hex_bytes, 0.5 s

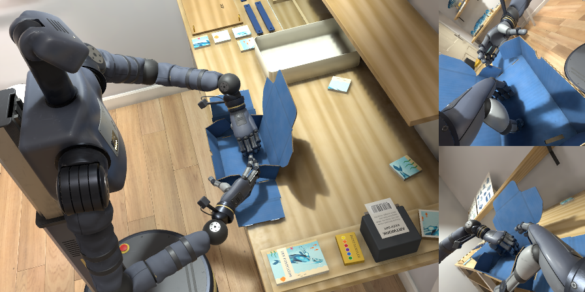R -115 1164 924, -21 15 96, 93 -28 25, 96, tips 15 -24 117, 21 117 117, 4 118 118, -15 119 114, -28 115 94. L -75 1232 1065, 9 100 1, -23 1 97, 56, tips 15 -10 124, 21 -81 125, 4 -82 126, -13 -83 121, -27 -84 109. Base. Camera 2030, -10 75 66, 99 13 0

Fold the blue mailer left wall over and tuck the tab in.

8A39DA6468238179BC0008008008008008008008008008008298017F88008008008008008008008008006F07FE7ED80A8017F3808800800800800800800800800800800800800
